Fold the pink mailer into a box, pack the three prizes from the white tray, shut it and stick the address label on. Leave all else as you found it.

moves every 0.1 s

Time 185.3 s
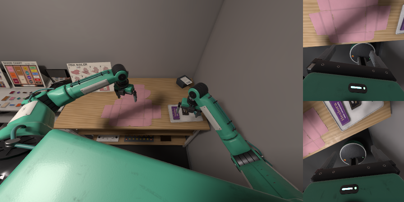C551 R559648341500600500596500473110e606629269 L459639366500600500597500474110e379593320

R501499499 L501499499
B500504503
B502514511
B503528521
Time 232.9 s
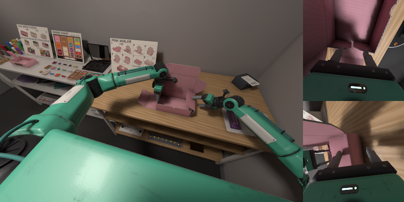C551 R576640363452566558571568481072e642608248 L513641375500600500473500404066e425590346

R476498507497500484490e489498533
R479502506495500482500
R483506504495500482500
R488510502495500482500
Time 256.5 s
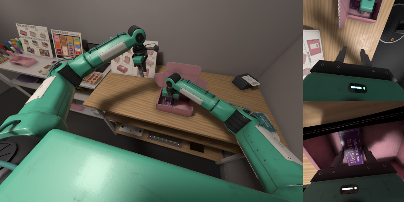C551 R534655369500600500597500474063e597601301 L488603388510599497474500403046e406573344

R500475497
R500454495
R498446490
R502449485500500500503e511481504
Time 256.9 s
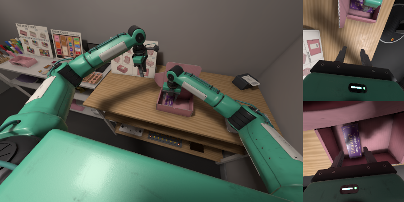C551 R533639367500600500597500474063e599595302 L488603388510599497474500403046e406573344

R526466482e528487492
R553484481500500500505e544495479
R566494480e550498470
R567495480499500501508e548496467
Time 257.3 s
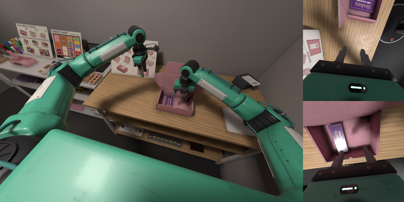C551 R552630360500600501597500474063e617592295 L488603388510599497474500403046e406573344

R566495480
R566495480
R565496481
R565498482
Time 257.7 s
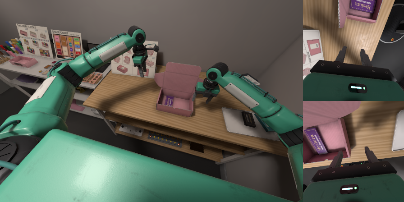C551 R580628351499600500597501474071e636589278 L488603388510599497474500403046e406573344

R565500484
R565502486500501499503e526489466
R566505487e523489466
R566506488500502500500e519491468
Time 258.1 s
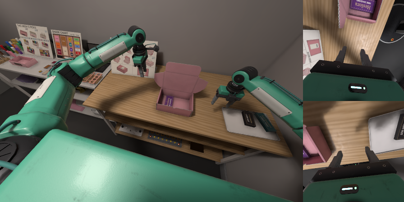C551 R609629345500600500596500473074e648585261 L488603388510599497474500403046e406573344

R566508488e515492472
R566508489
R565507489500501499500
R565507488500502499500
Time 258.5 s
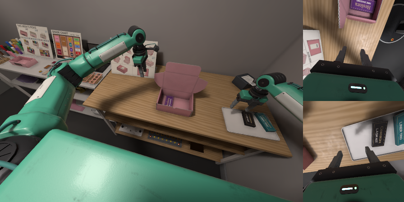C551 R639633341500600500596500471074e654582249 L488603388510599497474500403046e406573344

R561507489
R555506490500502500500
R536503493
R517501496
